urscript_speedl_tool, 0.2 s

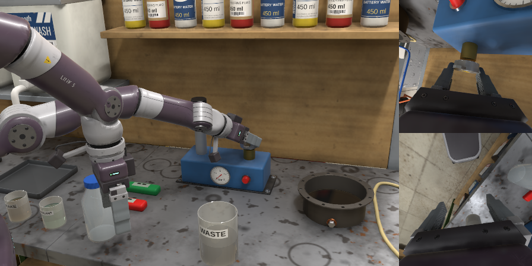R -187 429 677, 0 100 0, -42 0 91, 94. L 124 472 1117, 63 54 55, -66 1 75, 53. Camera 619, -2 37 93, 100 5 0

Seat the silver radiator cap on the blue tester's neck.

speedl(in_tool([0.000, 0.000, 0.000, 0.00, 0.00, 0.00]), a=5) # right
rq_move(0) # right
speedl(in_tool([0.021, -0.003, 0.009, 0.00, -0.07, 0.00]), a=5) # left
rq_move(147) # left
